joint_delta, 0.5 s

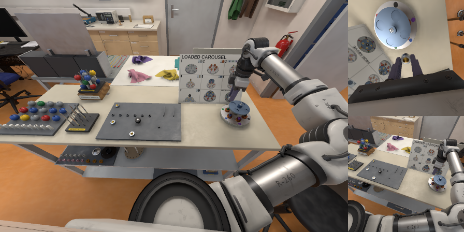R joints 71 104 -83 86 -76 98 -64, 735 -249 165, 0 0 -100, -99 16 0, 25. Torso joints 615. Base. Camera 248 6 544, 66 5 -75, 8 -100 0

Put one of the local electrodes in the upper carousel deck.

R537469472412459487375475 B500500500
